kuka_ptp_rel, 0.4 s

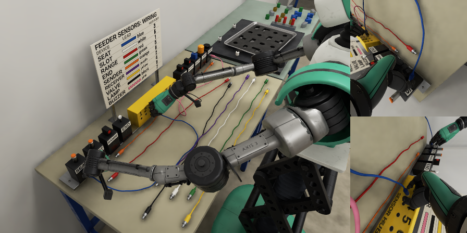R joints 51 4 -64 59 37 -38 -54, 608 92 61, 69 -13 -72, 3 99 -15, 13, tips 15 28 124, 15 69 125, 7 43 70, -10 41 63, -22 40 57. L joints 51 49 -50 43 98 -54 -143, 606 493 62, 69 28 -67, 6 89 45, 14, tips 16 -27 124, 16 -67 125, 6 -44 71, -10 -41 62, -22 -40 57. Torso joints 385. Base. Camera 55 764 840, 40 -61 -69, -84 -55 -1

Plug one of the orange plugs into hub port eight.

R: PTP_REL {A1 -3.75, A2 8.37, A3 1.82, A4 17.80, A5 -7.37, A6 -8.40, A7 9.75}
R: GRIP(13.2)
R: SET_middle({middle_x -1.0, middle_y -0.3, middle_z 1.5})
R: SET_ring({ring_x 0.1, ring_y 0.3, ring_z 2.7})
R: SET_little({little_x -0.2, little_y 0.2, little_z 1.1})
L: PTP_REL {A1 -4.82, A2 8.53, A3 -0.55, A4 16.02, A5 -0.20, A6 3.30, A7 10.44}
L: GRIP(12.8)
L: SET_middle({middle_x 0.3, middle_y 0.5, middle_z 2.0})
L: SET_ring({ring_x 0.1, ring_y 0.2, ring_z 2.5})
L: SET_little({little_x -0.3, little_y -0.1, little_z 1.0})
